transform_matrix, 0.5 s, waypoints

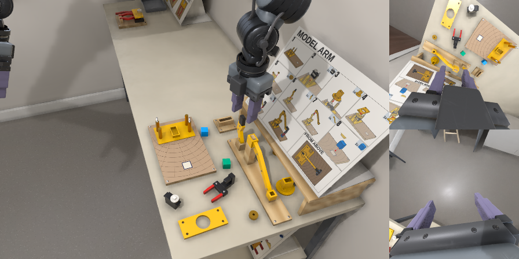R 224 -236 327, 27 -42 -87, -83 -55 0, 94. L 491 359 301, 0 1 -100, -94 -33 0, 41. Base. Camera 971 68 793, -66 22 -71, 31 95 1
right matrix: 0.481 -0.832 0.275 0.224 -0.721 -0.554 -0.416 -0.236 0.499 0.002 -0.867 0.327; gripper: 0.094
left matrix: 0.332 -0.943 0.000 0.491 -0.943 -0.332 0.006 0.359 -0.006 -0.002 -1.000 0.301; gripper: 0.041
base: 0.000 0.000 0.000

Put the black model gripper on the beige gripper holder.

right matrix: 0.482 -0.832 0.275 0.224 -0.721 -0.554 -0.416 -0.236 0.499 0.002 -0.867 0.201
left matrix: 0.331 -0.944 0.000 0.491 -0.944 -0.331 0.006 0.359 -0.006 -0.002 -1.000 0.175
